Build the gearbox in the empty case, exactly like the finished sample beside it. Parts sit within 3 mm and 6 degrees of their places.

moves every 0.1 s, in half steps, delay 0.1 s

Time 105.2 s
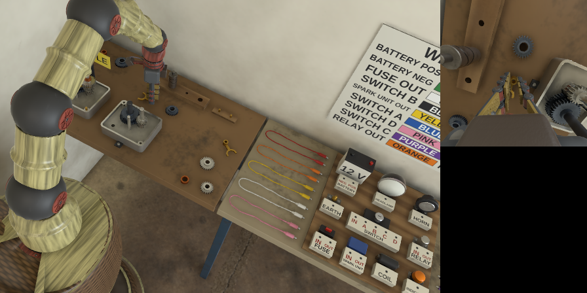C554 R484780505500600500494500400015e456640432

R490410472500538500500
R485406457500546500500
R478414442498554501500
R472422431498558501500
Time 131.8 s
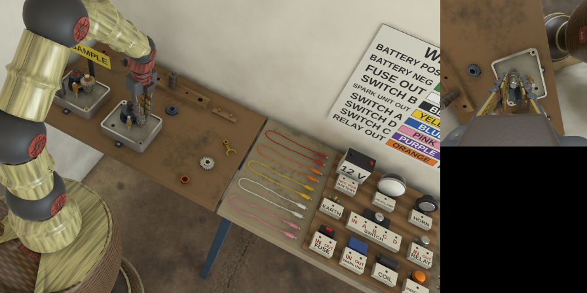C554 R478763473500600501432501426025e448620403

R499506498
hold
hold
hold
R501498497500498500510
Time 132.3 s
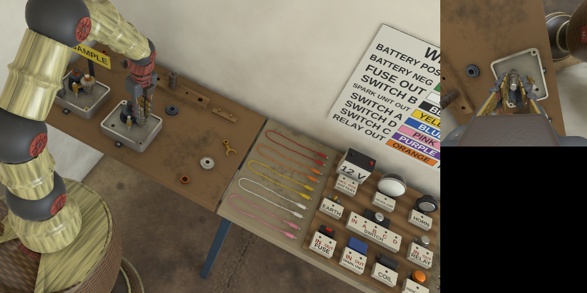C554 R478764473500600501432501426025e448621404

R501498497500498500508
R501498497500500500500
hold
hold
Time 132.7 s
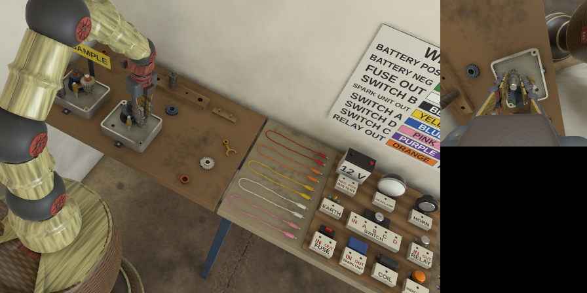C554 R478765473500600501433501426031e448621404

hold
R501490496
R501478496
R501454497
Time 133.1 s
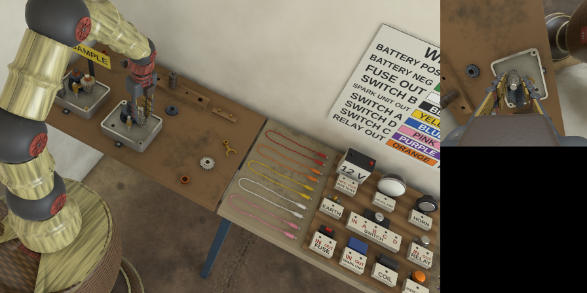C554 R478764473500600501433501426035e448621404

R504432499
R526428495
R561446492
R592472489498498501500
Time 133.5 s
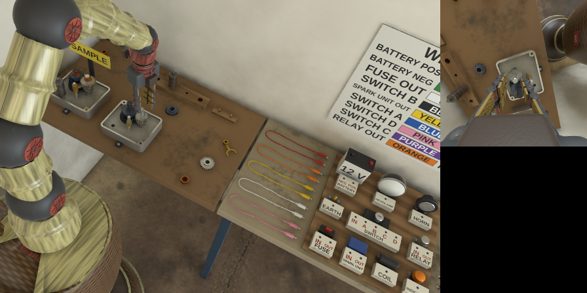C554 R481752472500600501433501426033e446617398

R609496490498496501500
R614510488
R616516485500498500500
R614522486499496498500
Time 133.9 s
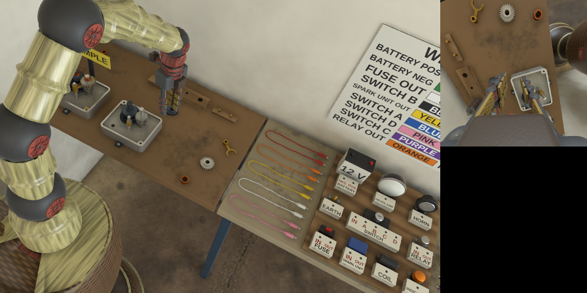C554 R506752470499600501434500425033e458620401

R614526486
R612528487499496498500
R612530487501496497500
R610536487501496497500
